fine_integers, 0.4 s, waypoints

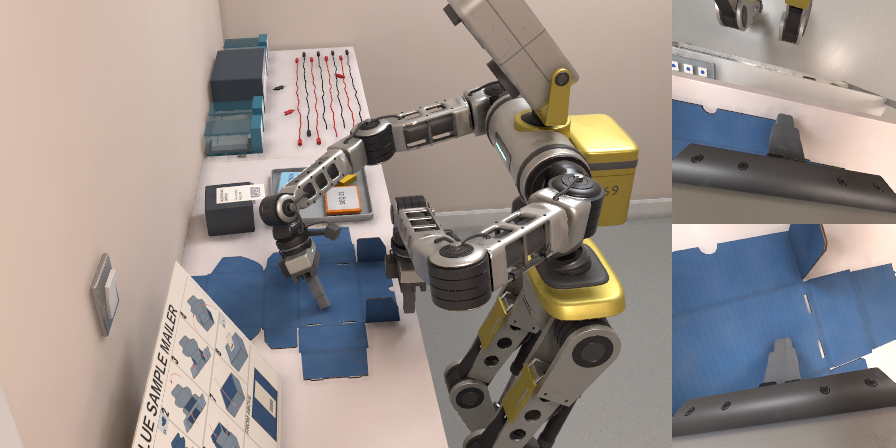R 470 68 897, -35 27 -90, 10 96 25, 0. L 306 130 919, 0 0 -100, 1 100 0, 0. Base. Camera 485 1296 1823, -3 -85 -52, -100 6 -4
47032,6763,89747,-730,-27469,-3708,0,30570,13022,91935,196,31407,-34,0,0,0,0

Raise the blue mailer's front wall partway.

47088,6707,88377,-807,-27538,-3588,0,31418,12943,91803,190,31436,-46,0,11,-4,-2
